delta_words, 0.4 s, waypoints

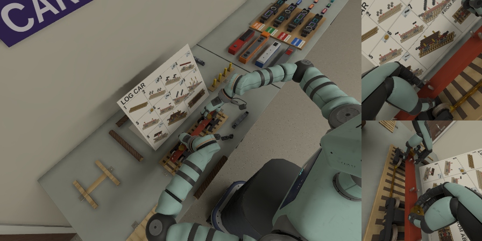R 103 779 464, -8 100 -2, -96 -8 -28, 14, tips 19 29 103, 21 57 105, 4 56 104. L -12 795 331, -5 100 4, 76 7 -65, 10, tips 13 -23 104, 13 -53 105, 5 -38 53. Base. Camera 1711, -4 87 49, 100 4 0

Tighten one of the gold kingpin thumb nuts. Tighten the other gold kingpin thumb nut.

R left 1 down 1 away 3 cw 29 close 14t499520491i497487496m500489495 L left 1 down 3 tipaway 0 close 10t503471488i505527487m500500501 B500500500
